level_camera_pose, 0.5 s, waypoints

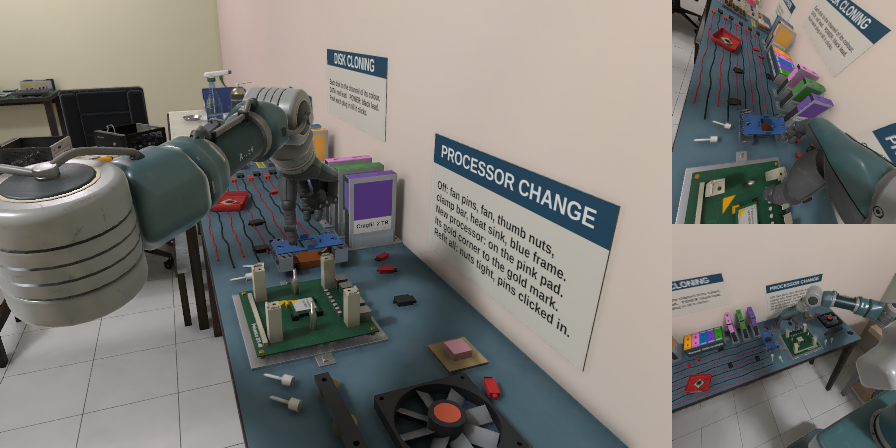R -57 301 724, 1 100 2, 29 -2 96, 75, tips 15 3 125, 23 91 126, 6 96 125, -10 40 66, -21 39 59. Base. Camera 429, 0 38 92, 100 1 0
R486575431501600502529498596075t500500500i500500500m500500500r500500500l500500500 B500500500

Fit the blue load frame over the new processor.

R485582452500600502483498599059t500509500i500494500m500490499l500500499
